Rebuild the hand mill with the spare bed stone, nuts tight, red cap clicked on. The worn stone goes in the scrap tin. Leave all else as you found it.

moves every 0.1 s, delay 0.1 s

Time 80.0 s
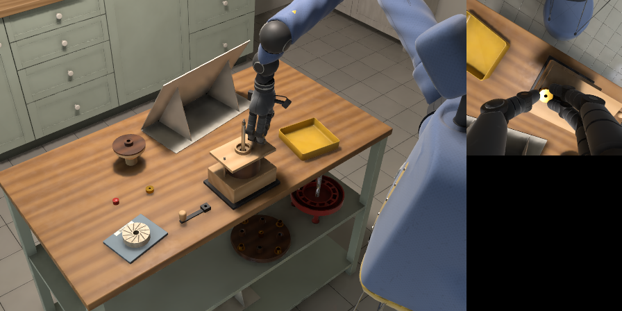C540 R525774604500600500461500408013t500481675i515518677m485517676e606651666

R500498498500452500500t500513495m500493498e501496498
R500498498501452500500t500512496m500494499
R500498497501451500500t500511496i500491497
R500499498500451500500t500510496i500492497m500496498e501496498
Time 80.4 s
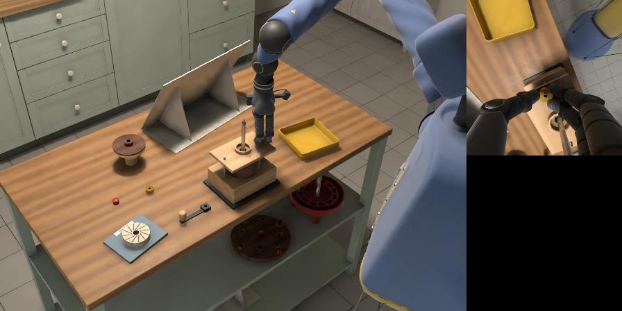C540 R524774604500600500526500403014t500481675i515517677m485516677e606649665

R500499498500452500500t500509497i500494498m500497499
R500498498500452500500t500506498i500496499m500499500
R500498498500452500500e500496497
R500499498501452500500
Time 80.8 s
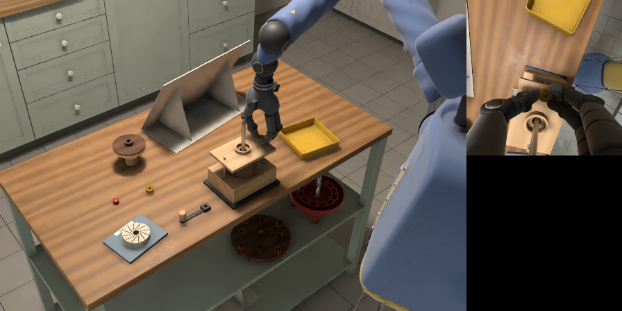C540 R524773603500600500583500445014t500480676i515518677m485517677e606647664

R501499497501452500500t500505498e500494497
R501499497500452500500i500496498m500499499
R501499498500459500500t500502499i500498499
R501499499500475500500t500501500i500499500m500500501e501498499
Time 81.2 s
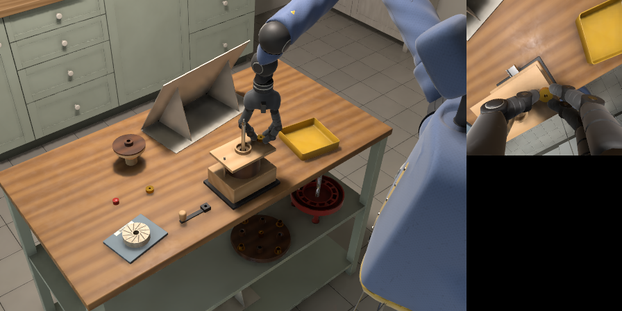C540 R524773603500600500599500514015t500480676i515518678m485517677e605644662

R501499499500496500500t500499500i500501500m500501500
R500499499500522500500t500498500i500503500m500503500
R500499499500541500500t500497500i500503500m500503500e501508505
R500499500500547500500t500498500
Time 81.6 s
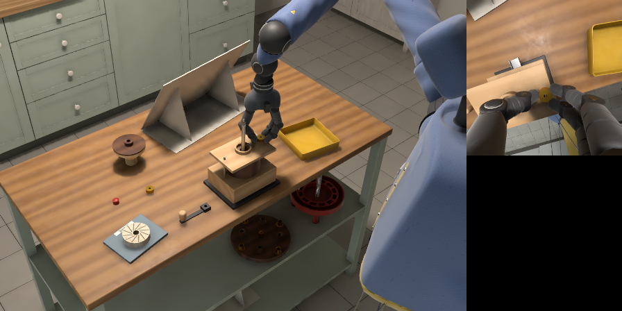C540 R524773603500600500598500521018t500478676i515519678m485519677e605643662

R501498499500548501500e502508505
R501499499500548500500t500501500i500501500m500501500
R501499499500547500500e501508505
R501499499500547500500t500499500i500502500m500502500
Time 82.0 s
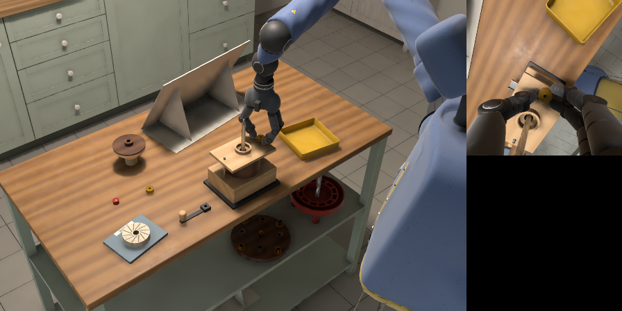C540 R524773603500600500587500452022t500477676i515521678m485521678e606646664

R501498499500547500500e501507504
R501499499500547500500
R501499499500548500500e501508504
R501499499500548500500t500501500i500499500
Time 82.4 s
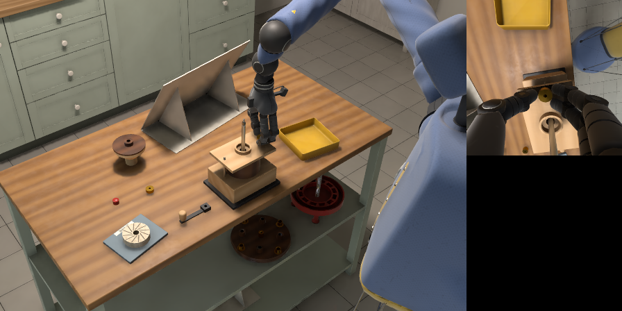C540 R524773603500600500535500406024t500476676i515523678m485522678e606649665

R501498498500547500500t500503499i500497499m500498499e500508504
R501499498500543500500t500503500i500496500m500497500
R501499498500529500500t500503499i500497499
R501499498500509500500t500509497i500494498m500493498
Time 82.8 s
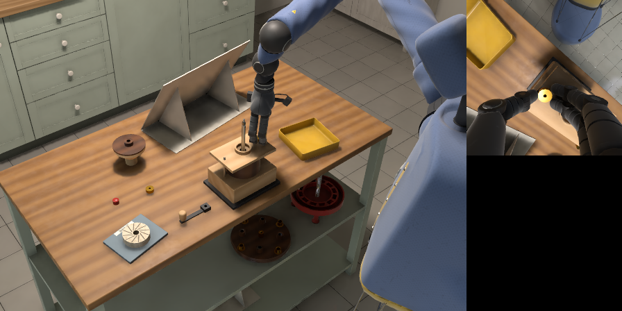C540 R525773603500600500467500406021t500477676i515521677m485521677e606651666

R500498498500483500500t500515494i500490496m500489496e501497499
R500498498500462500500
R499498498500453500500t500514495i500491497m500491497e501496498
R499498498501452500500i500491497
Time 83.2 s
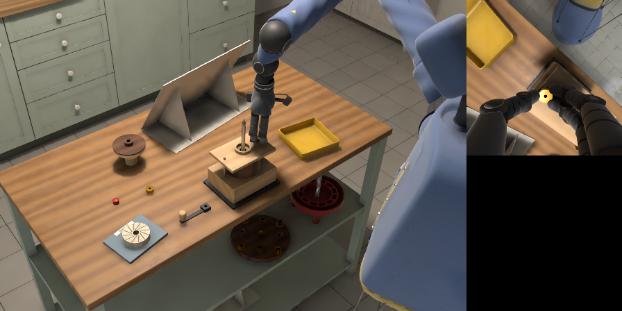C540 R525774604500600500484500401014t500480675i515517676m485517676e606651666

R500498498501452500500e500495497
R500498498500452500500t500514494
R500498497500452500500e501496498
R500498497500452500500
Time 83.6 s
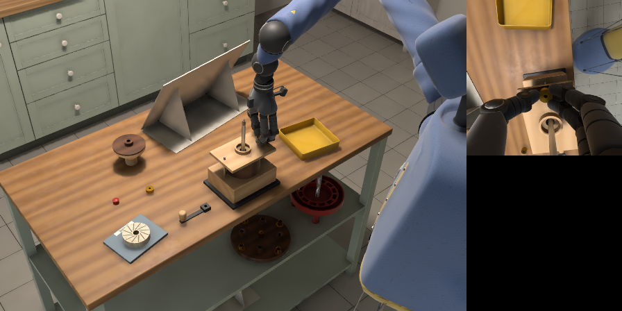C540 R524774604500600500544500410014t500481675i515517676m485517676e606648665

R500498497500452500500e500495497
R500498497500451500500
R501498497501451500500e500494497
R501498497501452500500
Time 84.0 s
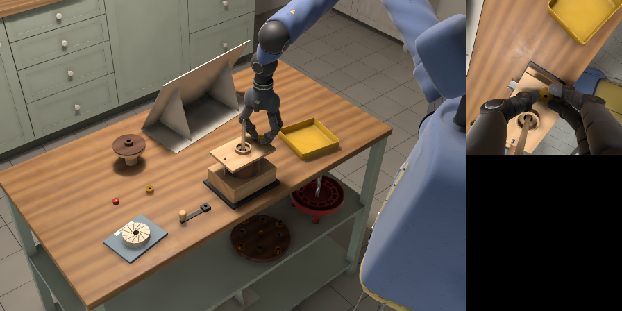C540 R524774603500600500596500471014t500481675i515517676m485517676e605645663

R501498497500454500500t500512496i500492498m500493498e502495498
R501498498500468500500t500504498i500497499m500497499
R501498498500484500500t500499500i500501500m500501500
R501498499500494500500t500498500i500502500m500502500
